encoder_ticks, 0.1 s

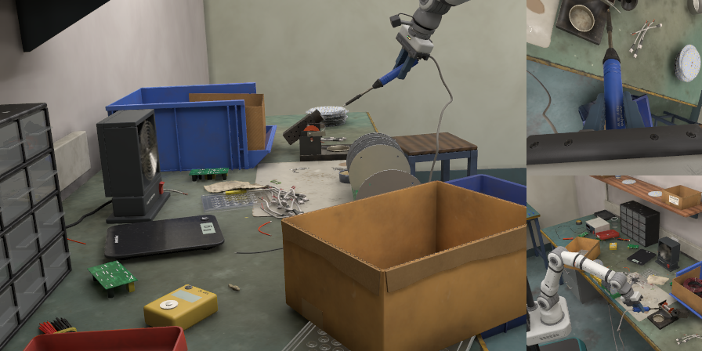R joints 44 19 85 13 48 -92, 549 -413 985, 46 -20 -87, 56 -69 46, 22. Torso joints 295. Camera 250 1390 1201, 36 -89 -27, -93 -36 -5
2543,2264,3015,2196,2598,1001,22,295

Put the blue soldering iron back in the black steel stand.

2528,2299,2991,2170,2546,1060,0,296
